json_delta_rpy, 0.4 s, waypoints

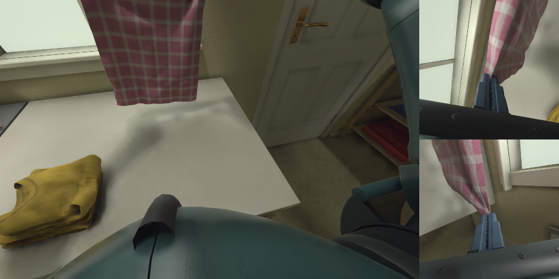R 636 -139 1200, 52 0 -85, 85 2 52, 1. L 632 129 1200, 53 1 -85, -85 -1 -53, 2. Base. Head -14 48. Camera 105 -19 1228, 64 -16 -75, -24 -97 0

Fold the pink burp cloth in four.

{"right": {"position": {"x": 1.0, "y": -0.2, "z": -7.0}, "rotation": {"roll": 0.0, "pitch": 0.0, "yaw": -0.1}, "grip": 0.00}, "left": {"position": {"x": 0.0, "y": 0.0, "z": -8.0}, "rotation": {"roll": 0.0, "pitch": -0.1, "yaw": 0.0}, "grip": 0.00}}
